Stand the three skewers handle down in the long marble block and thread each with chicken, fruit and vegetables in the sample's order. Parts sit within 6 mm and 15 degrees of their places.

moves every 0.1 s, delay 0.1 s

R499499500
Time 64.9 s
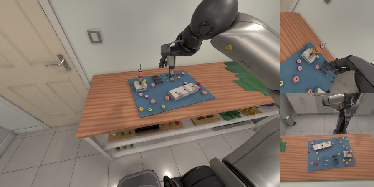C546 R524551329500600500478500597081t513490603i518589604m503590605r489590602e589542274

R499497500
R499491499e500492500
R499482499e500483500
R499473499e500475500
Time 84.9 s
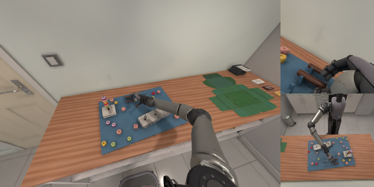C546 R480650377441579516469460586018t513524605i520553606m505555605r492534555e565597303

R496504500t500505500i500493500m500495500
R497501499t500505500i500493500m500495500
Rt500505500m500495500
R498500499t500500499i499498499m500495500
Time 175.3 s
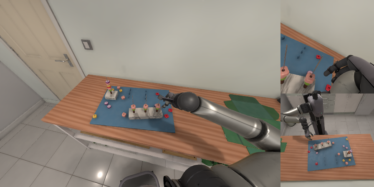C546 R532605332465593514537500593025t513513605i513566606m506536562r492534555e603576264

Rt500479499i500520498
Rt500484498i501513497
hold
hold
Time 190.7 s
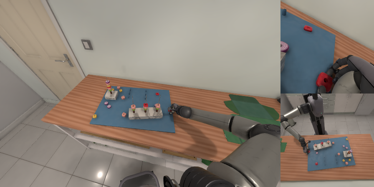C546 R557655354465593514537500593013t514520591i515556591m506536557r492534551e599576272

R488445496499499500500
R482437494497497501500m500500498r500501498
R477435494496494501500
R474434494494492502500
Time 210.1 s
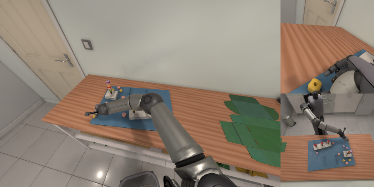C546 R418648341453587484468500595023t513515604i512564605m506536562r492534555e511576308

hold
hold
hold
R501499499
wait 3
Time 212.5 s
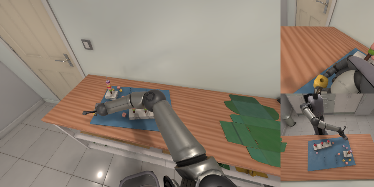C546 R422639341450586492484500599009t513523604i513554605m506536558r492534552e516568310

R534466499500524500500e521476502
R535468499500524500500t501514496i502485495m500500497r500500498e519476500
R536469499500524499500
R537470499500524499500m500500498r500500498
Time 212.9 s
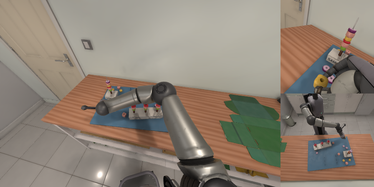C546 R435626341450586508515500599009t513524604i513554605m506536555r492534550e523560310

R537471500500524499500
R536471500500524500500
R536470500500524500500m500501499r500501499
R536470499500524500500
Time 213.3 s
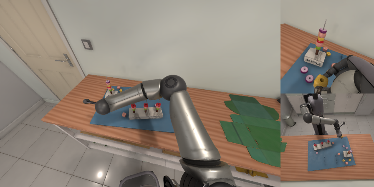C546 R446618342454586520539500592009t513524604i513554605m506536554r492534548e528552308

R536470499499524500500
R536470500499524499500
R536470500500525499500r500501499
R536471500500525499500
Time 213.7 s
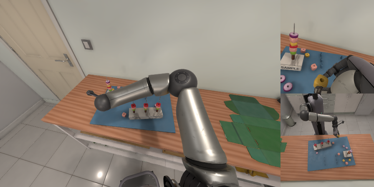C546 R459608343461586532563500577010t513524604i513554605m506537553r492535548e533546306

R536472500500524500500e513489495
R537474500500524500500
R539477500500524500500
R539484501500523499500
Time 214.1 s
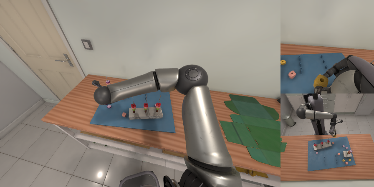C546 R474598343473586543585501553010t513524604i513554605m506537553r492536547e537542304

R538490501500521499500e512487492
R533499501500515499500e512489493
R527504500
R516506499
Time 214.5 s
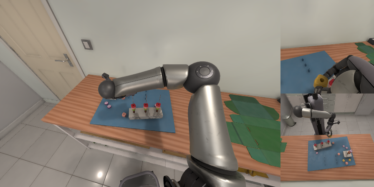C546 R486596344482586547593500536010t513524604i513554605m506537553r492536547e542539302

R508503499500501500500
hold
hold
hold
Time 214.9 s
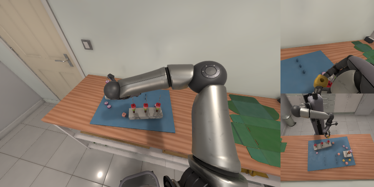C546 R488597344482586547594500535010t513524604i513554605m506537553r492536547e544539302

hold
R498502499t502517494i503482493
R498504498t503527489i505473488
R498507498t503528488i505472487
R499510498t503529487i505471486
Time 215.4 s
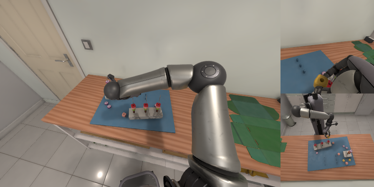C546 R488598344482587547594500535009t513524604i513554605m506537553r492536547e543540302

R499514499i505471486
R499520499
R499530499
R499541499
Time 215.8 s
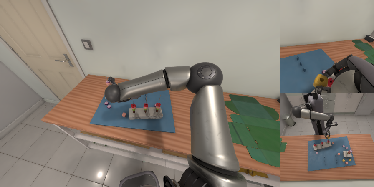C546 R488604344482586547594500535008t513525604i513554605m506537553r492536547e542542304

R499548499
R500550499
R500541499
R499529499
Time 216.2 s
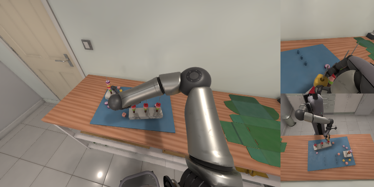C546 R488618344482586547594500535008t513525604i513554605m506537553r492536547e538549308

R499516500
R499508500t503521492i504477491
R500503499t501508498i501492498
R500502499t500499500i501501500
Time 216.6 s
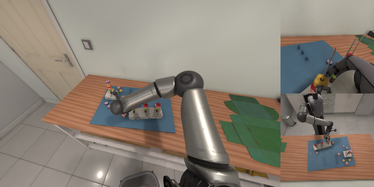C546 R488623344482586547594500535009t514525604i513554605m506537553r492536547e537551308

Rt499498500i501502500
Rt499498500i500503500
Rt499497500i500503500
Rt499494500i499505500m500499504r500499504
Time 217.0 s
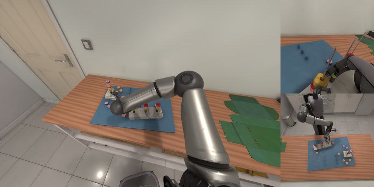C546 R488624344482586547594500535013t513522604i513557605m506537553r492536547e537551308

Rt500496500m500500505r500498505
Rt500497500i500502500m499500506r500499506
Rm499500505r500499505
Rm500500504
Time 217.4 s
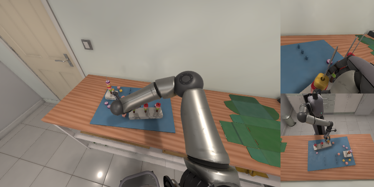C546 R488624344482587547594500535019t513517604i513561605m505537559r492534553e537551308

Rm500500502
Rm500500502
R500498496
R503496490
R506493482r500500501
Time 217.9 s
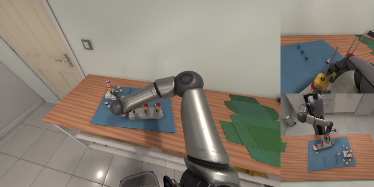C546 R488623343482587547594500535019t513517604i513561605m505536562r492533555e538550308

R509491474500501500500
R510491472
R508492475
R506494482
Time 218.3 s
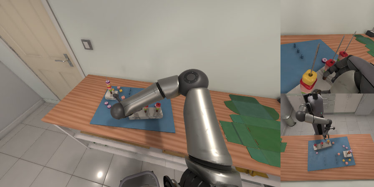C546 R491621334483586547594500534019t513517604i513561605m505536562r492533556e540547307

R503496490
hold
hold
hold
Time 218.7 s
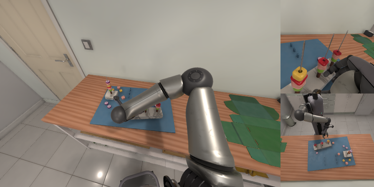C546 R492620332483587547594500534019t513517604i513561605m505536562r492533556e541547306

hold
hold
R498500499
hold
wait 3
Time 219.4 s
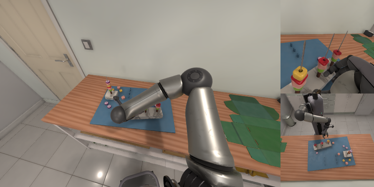C546 R492620332483587547594500534019t513517604i513561605m505536562r492533556e541547306

B500502504
B500508517
B500517535
B500525550
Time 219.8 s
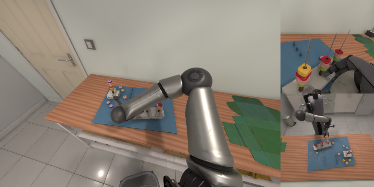C546 R491620332482587547594501534019t513517604i513561605m505536562r492533556e539547306

B499529559
B499529560
B500525553
B500519539
